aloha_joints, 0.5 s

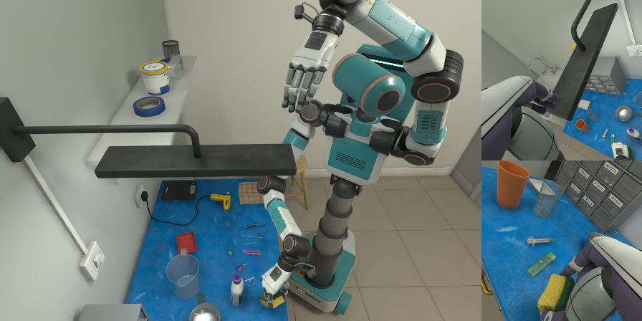R joints 35 13 -53 87 0 -78 76, 565 -17 88, 8 15 -99, 93 -38 1, 23, tips 15 16 122, 15 75 123, 7 34 79, -8 30 72, -17 31 64. L joints 153 -2 -100 49 115 -98 50, 444 -82 811, 0 0 -100, -100 0 0, 93, tips 15 10 122, 21 -103 119, 4 -105 123, -13 -106 119, -28 -102 98. Torso joints 490. Camera 1004 165 1108, -62 -46 -63, -59 81 -1
[2.662, -0.029, -1.743, 0.855, 2.008, -1.713, 0.879, 1.00, 0.015, 0.010, 0.122, 0.021, -0.103, 0.119, 0.004, -0.105, 0.123, -0.013, -0.106, 0.119, -0.028, -0.102, 0.098, 0.611, 0.232, -0.920, 1.515, 0.007, -1.365, 1.335, 0.25, 0.015, 0.016, 0.122, 0.015, 0.075, 0.123, 0.007, 0.034, 0.079, -0.008, 0.030, 0.072, -0.017, 0.031, 0.064, 0.490]

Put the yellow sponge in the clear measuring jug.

[2.663, -0.029, -1.743, 0.856, 2.008, -1.713, 0.880, 1.00, 0.015, 0.010, 0.122, 0.021, -0.103, 0.119, 0.004, -0.105, 0.123, -0.013, -0.106, 0.119, -0.028, -0.102, 0.098, 0.368, 0.305, -0.749, 1.680, -0.154, -1.079, 1.692, 0.08, 0.015, 0.023, 0.122, 0.015, 0.069, 0.123, 0.007, 0.035, 0.084, -0.008, 0.031, 0.075, -0.017, 0.032, 0.068, 0.490]
